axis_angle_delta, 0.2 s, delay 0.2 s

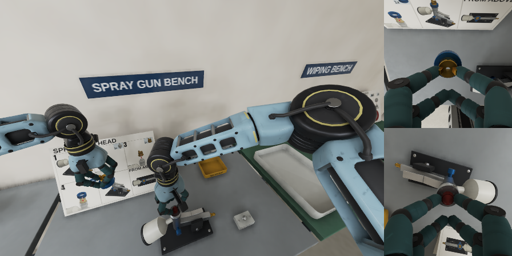R 378 45 186, 0 -1 -100, -51 86 -1, 16, tips 19 -17 131, 19 16 131, -19 7 131, -19 -7 131. L 428 267 261, 0 0 -100, 25 -97 0, 18, tips 19 17 130, 19 -18 130, -19 -4 125, -19 5 125. Base. Camera 143 -4 634, 84 -6 -54, -7 -100 0

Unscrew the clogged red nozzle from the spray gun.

right position: -1.6 0.9 0.0; rotation: 0.00 0.00 1.00 59.0; gripper: 0.0; thumb: 0.0 2.5 -1.3; index: 0.0 -3.6 -2.4; middle: 0.0 -3.4 -2.6; ring: 0.0 3.4 -2.6
left position: 0.0 0.0 0.0; gripper: 0.3; thumb: 0.0 -3.1 -1.7; index: 0.0 4.6 -3.6; middle: 0.0 3.0 -2.3; ring: 0.0 -3.0 -2.4
base: 0.0 0.0 0.0
